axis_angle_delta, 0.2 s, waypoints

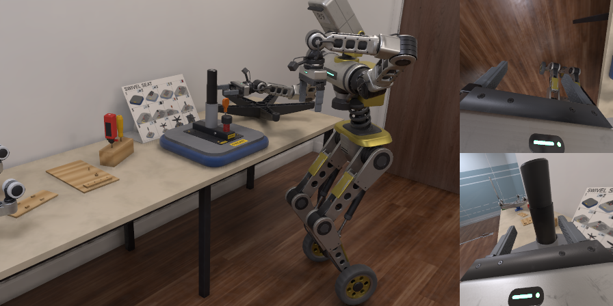R 482 -359 944, 98 18 1, 18 -98 3, 85. L 388 382 1086, 0 0 -100, 0 -100 0, 110. Base. Camera 1103 1780 1528, -28 -88 -38, -96 29 2

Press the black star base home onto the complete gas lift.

right position: -1.3 -0.3 0.1; rotation: 0.40 -0.56 0.73 0.1
left position: 0.0 0.0 0.0
